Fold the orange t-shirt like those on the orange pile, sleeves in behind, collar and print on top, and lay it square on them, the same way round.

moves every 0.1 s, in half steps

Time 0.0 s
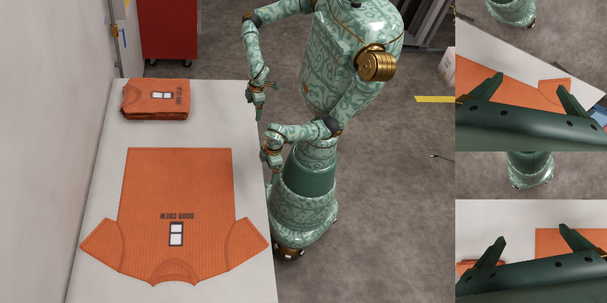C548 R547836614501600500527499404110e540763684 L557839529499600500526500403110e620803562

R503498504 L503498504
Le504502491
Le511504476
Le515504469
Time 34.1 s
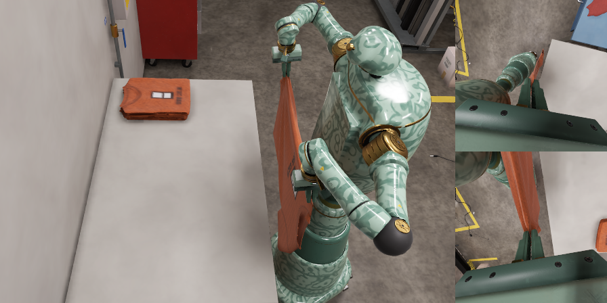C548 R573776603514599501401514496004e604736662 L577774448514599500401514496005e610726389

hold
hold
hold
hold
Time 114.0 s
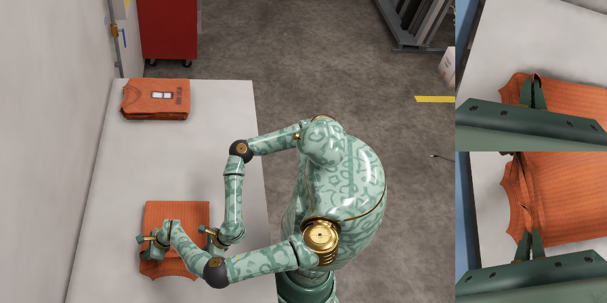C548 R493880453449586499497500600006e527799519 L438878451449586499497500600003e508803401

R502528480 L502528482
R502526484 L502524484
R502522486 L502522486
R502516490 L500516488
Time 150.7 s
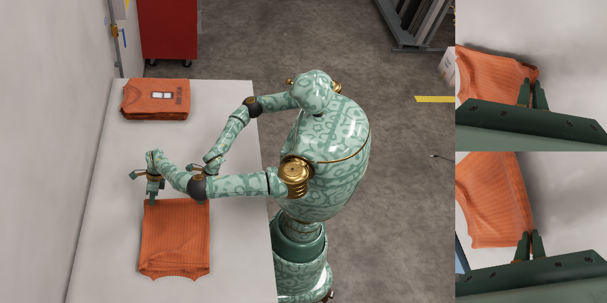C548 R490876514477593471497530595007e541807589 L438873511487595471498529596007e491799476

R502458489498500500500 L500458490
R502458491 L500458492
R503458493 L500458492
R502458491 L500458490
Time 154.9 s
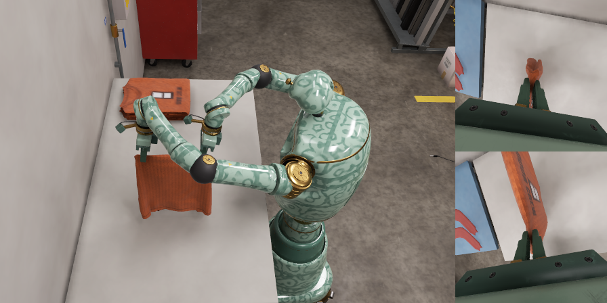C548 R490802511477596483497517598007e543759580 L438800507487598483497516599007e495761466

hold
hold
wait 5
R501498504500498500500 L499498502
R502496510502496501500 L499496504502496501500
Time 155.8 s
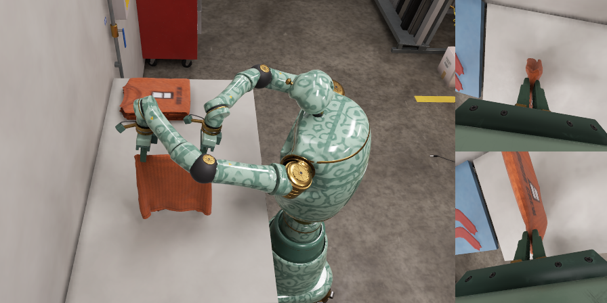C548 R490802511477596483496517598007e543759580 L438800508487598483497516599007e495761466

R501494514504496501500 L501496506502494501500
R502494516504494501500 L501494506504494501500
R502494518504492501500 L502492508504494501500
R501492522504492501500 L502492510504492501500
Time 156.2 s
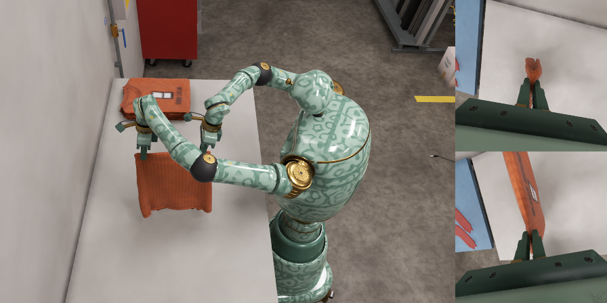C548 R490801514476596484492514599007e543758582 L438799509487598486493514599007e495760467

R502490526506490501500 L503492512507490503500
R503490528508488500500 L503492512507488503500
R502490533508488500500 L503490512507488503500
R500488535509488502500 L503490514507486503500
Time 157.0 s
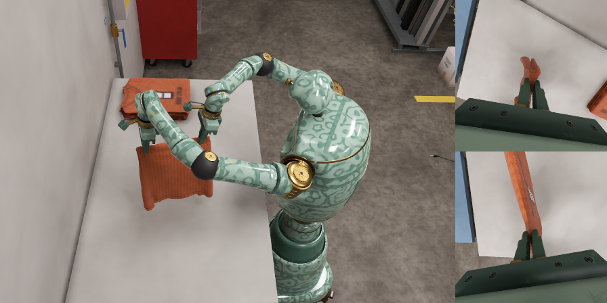C548 R489797528476597491475503597007e545753591 L439795514487599494475503597007e496758467

R499490539511486502500 L506490517509486502500
R499490539511486502500 L506490517509486502500
R499490539509486502500 L506490517509486502500
R500490541509486502500 L508490517509486504500
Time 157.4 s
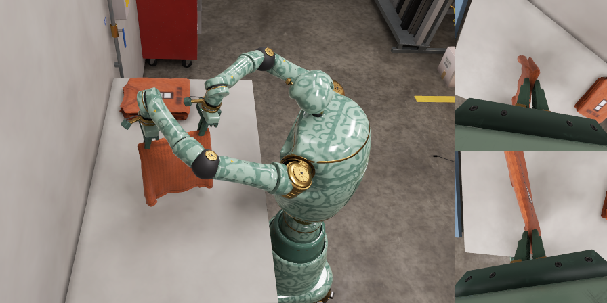C548 R488795537475597495463495593007e547750596 L441794519485599500464495593007e496757467

R498490542512484505500 L509490519510484506500
R498490542512484507500 L508490517510484508500
R498490542512484507500 L508490517512484507500
R496490544512484505500 L509490519512484507500
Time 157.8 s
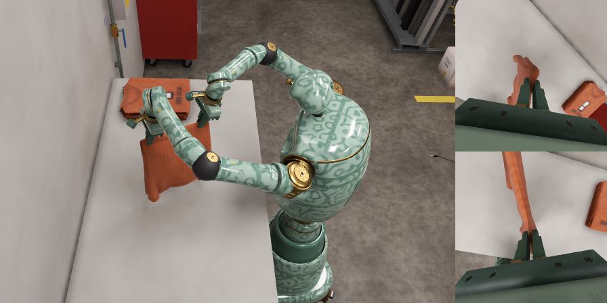C548 R487794546470596500453485587007e549748602 L442792522480598506453486587007e497756465

R496490544512484505500 L509490519512484507500
R496490544512484507500 L511492520512484507500
R496490544512484507500 L511492520512484507500
R498490542512484507500e511498530 L511490520510484508500
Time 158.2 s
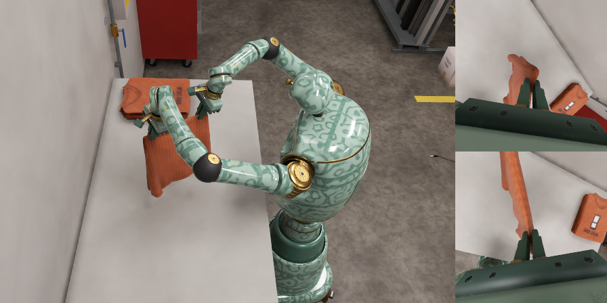C548 R486792556465594504444476579007e552746608 L444790527474596511445476580007e497755463

R496490544512484507500 L511490520510484508500
R496492544512486507500 L513494520510484508500
R496494542512486507500 L513494520512484507500
R495494540512484507500 L513494520512484507500
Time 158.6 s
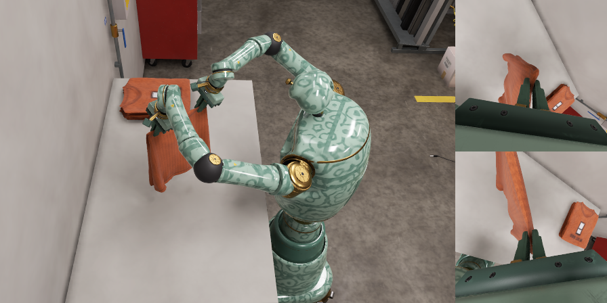C548 R485791564460591507438467572007e554745614 L446789531468594514438468572007e498754461

R494492543513484509500 L511494520511484510500
R494494543511484510500 L511494522511484510500
R493494541509484512500 L511494522511484512500
R493496541509486512500 L511494522509486512500
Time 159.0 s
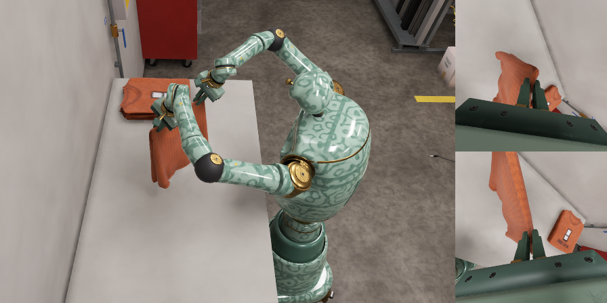C548 R483790574451587509433456560007e558745621 L448788536458589518433456560007e499753461

R493494541509486512500 L513496522510486514500e507484503
R493494539510484514500 L513496521510484514500
R493494539511484514500 L514494523510484514500
R493494541511486514500 L514494523507486513500
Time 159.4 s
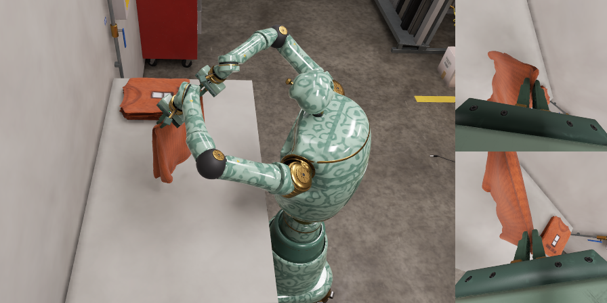C548 R481789582442581509431446548007e562747629 L451787541447583518432446549007e500750462

R491494539510486514500 L514496523507486513500
R492496537509486512500 L513496521509484512500
R494496534509486510500 L513494520509486512500
R495496530507488511500 L513494520507488513500
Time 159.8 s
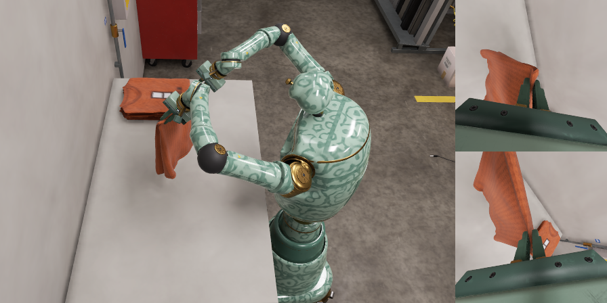C548 R479788590434575507432437538007e566749636 L454786546438577517432437538007e501747465

R496496526507490511500 L512496516507490511500
R495496524506490509500 L511498514506490509500
R497496521506492507500 L509498512506492507500
R498496517506492507500 L507498511504492507500
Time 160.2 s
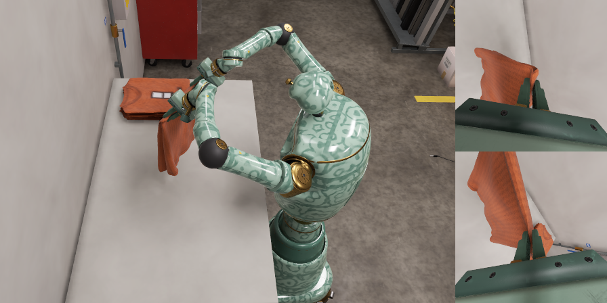C548 R478788595429571506434432531007e570751640 L455786549433572516434431531007e502745468

R497498515503494505500 L506496509503494505500
R496498511503496503500 L506496507503496503500
R499498506503498503500 L503498503500496502500
hold
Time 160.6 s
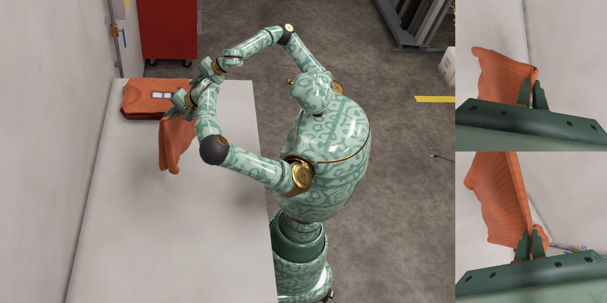C548 R477788597427568505435429527007e571752642 L456786550430570514435430528007e502744471

hold
R502498500
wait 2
R502498500500500500500 B501497501
B502492503
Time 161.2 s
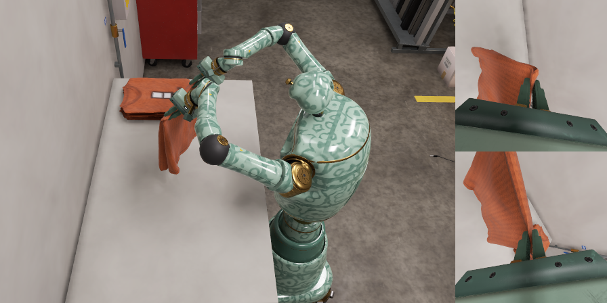C548 R477788597427569505435429527007e571752643 L456786550430570514435430528007e502744471

B503485506
B505477508
B507469511
B509462514
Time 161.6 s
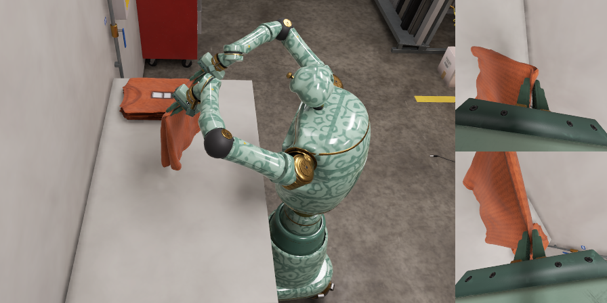C548 R477788604427569503434429526007e570752651 L458786557430570512434430526007e505744478

B510456517
B511451519
B513445520
B514439522
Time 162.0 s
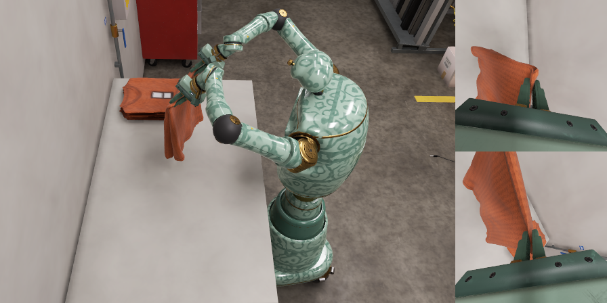C548 R477788619427569499433429522007e567752670 L460786571429570509433430522007e512744493

B515436523
B516433525
B517431526
B517429527
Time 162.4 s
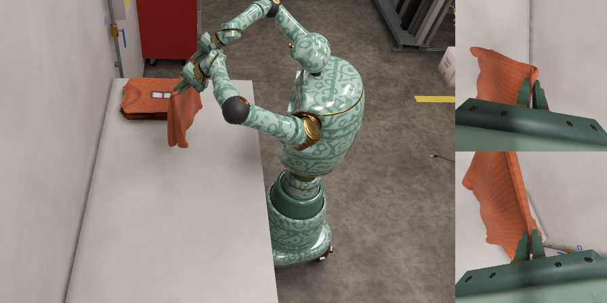C548 R475788638428569493431429517007e561752695 L462786589429570503431430517007e519744515

B517428527
B517428527
B517430525
B517432525
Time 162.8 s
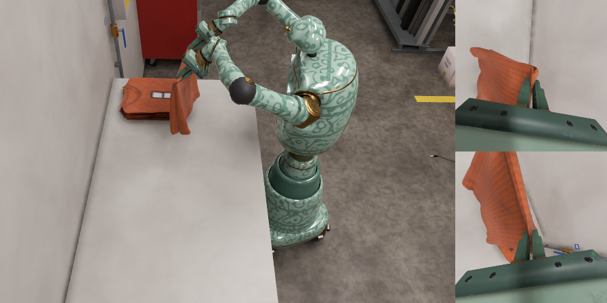C548 R472788656428568488430429512007e553752722 L462786607429570498430430513007e525744539

B516435524
B515437523
B513442521
B512447520
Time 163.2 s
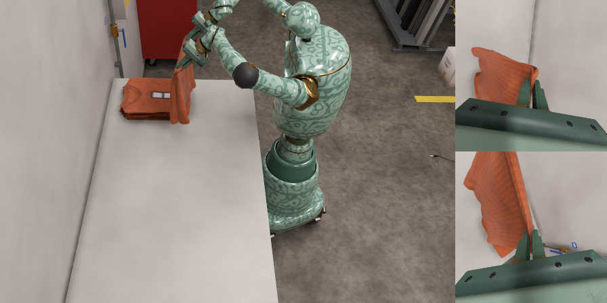C548 R467788676429569483430429507007e544752745 L461786625429570493429430507007e528744561

B511452518
B510458516
B508465513
B506472510
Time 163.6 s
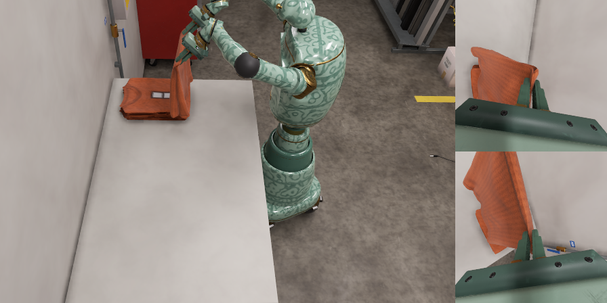C548 R464788687430569479429429504007e537752760 L460786636430570490429430504007e530744575

B505480507
B503487505
hold
hold
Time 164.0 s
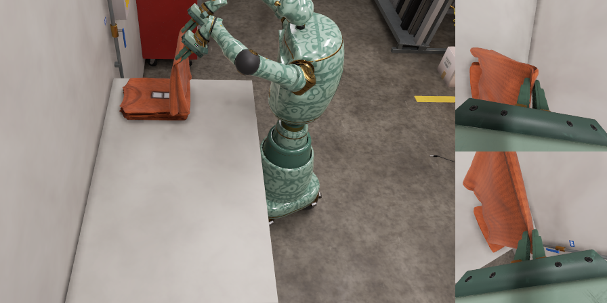C548 R463788689430569479429429503007e534752765 L459786639430570489429430503007e531744580

B500499500
B501498501
B501497501
B501496501
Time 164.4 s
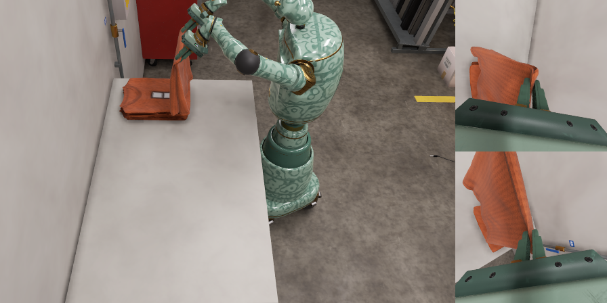C548 R462788690430569479429429503007e534752766 L459786639430570489429430503007e530744581

B501495502
B501495502
B501494502
B502493503
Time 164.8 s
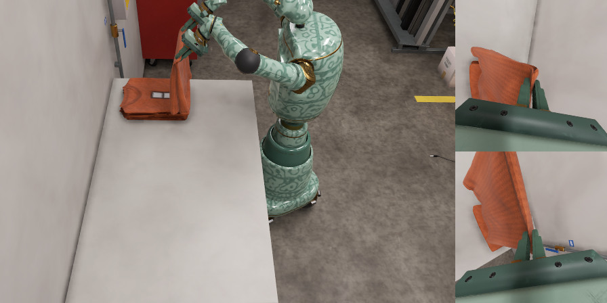C548 R462788691431569478429429502007e533752768 L459786641430570488429430503007e531744583

B502492503
B502491503
B502490504
B502490504
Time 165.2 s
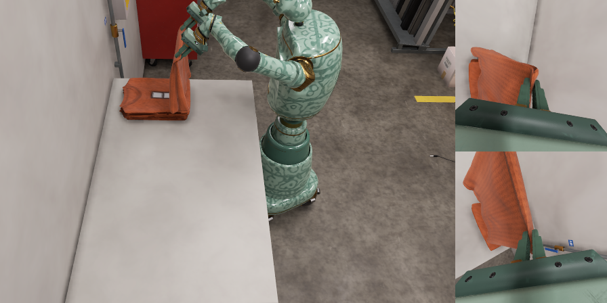C548 R461788694431569477429429502007e531752771 L459786643430570488429430502007e531744586

B502490504
B502490504
B502490504
B502489503
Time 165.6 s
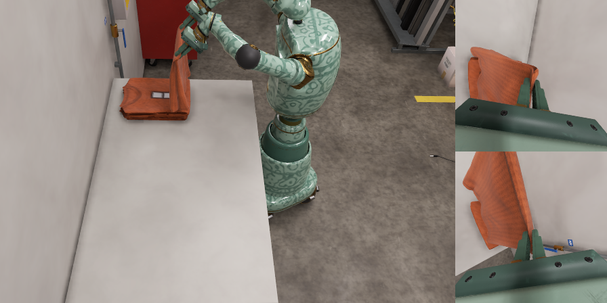C548 R460788696431569477429429501007e530752774 L458786646430570487429430501007e531744589

B503489504
B503489504
B502489504
B502490504
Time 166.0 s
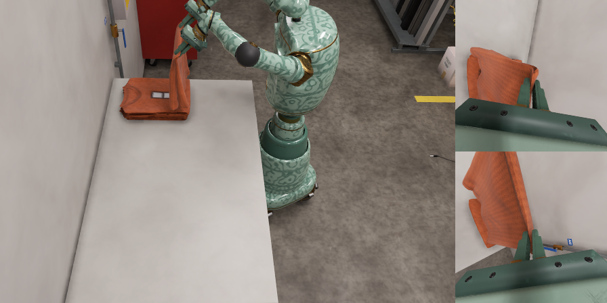C548 R459788699431569476429429500007e528752778 L458786649430570486429430500007e531744593

B502490504
B502490503
B502490503
B502491504
